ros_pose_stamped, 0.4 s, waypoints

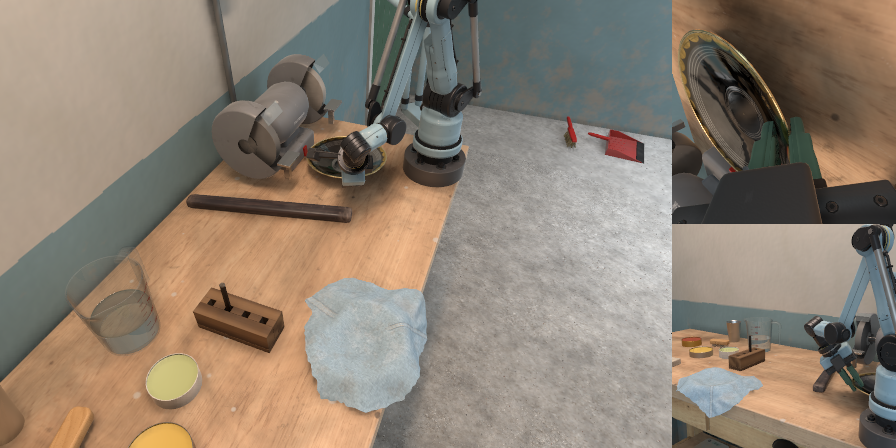R 237 -12 39, -21 -56 -80, 28 75 -60, 15. Camera 616 798 713, -28 -67 -68, -92 39 -1
pose: {position: {x: 0.2374, y: -0.0121, z: 0.0389}, orientation: {x: -0.167, y: -0.934, z: 0.311, w: 0.055}}
gripper: {position: 0.0145}

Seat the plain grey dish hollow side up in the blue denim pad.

pose: {position: {x: 0.2362, y: -0.0055, z: 0.1084}, orientation: {x: -0.172, y: -0.938, z: 0.297, w: 0.054}}
gripper: {position: 0.0005}
